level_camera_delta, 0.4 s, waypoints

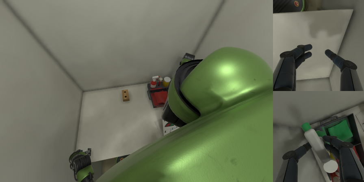R 478 748 707, 25 97 -4, -12 -1 -99, 20, tips 0 -19 144, 12 19 147, -12 18 146. L -397 889 20, -11 95 30, -99 -10 -4, 34, tips 0 26 146, 12 -25 146, -12 -25 147. Base. Head -38 57. Camera 1781, 0 84 54, 100 0 0

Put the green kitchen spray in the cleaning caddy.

R500509501498500501486t500529486i500472487m500474487 L500500499499500499500t500500500i500500500m500499500 B501500500
